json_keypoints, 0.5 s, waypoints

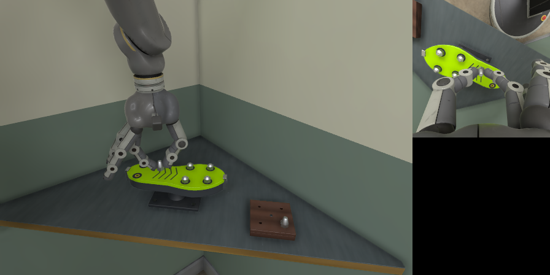R 463 189 140, 0 0 -100, -94 34 0, 10, tips 0 -19 176, 30 111 168, 0 15 178, -30 111 167. Base. Camera 294 -288 461, 47 75 -47, 84 -54 -1
{"arm": {"points": [462.7, 188.9, 260.4, 477.4, 183.4, 140.5, 448.9, 193.6, 140.3], "thumb": [0.0, -18.5, 175.8], "index": [30.3, 111.1, 167.9], "middle": [0.0, 15.0, 177.9], "ring": [-30.3, 111.2, 167.1]}, "base": [0.0, 0.0, 0.000]}

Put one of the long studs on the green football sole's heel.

{"arm": {"points": [420.1, 242.4, 252.5, 430.0, 243.6, 132.5, 410.2, 241.5, 132.5], "thumb": [0.0, -15.5, 174.2], "index": [30.3, 111.2, 167.1], "middle": [0.0, 10.3, 176.2], "ring": [-30.3, 111.8, 166.7]}}
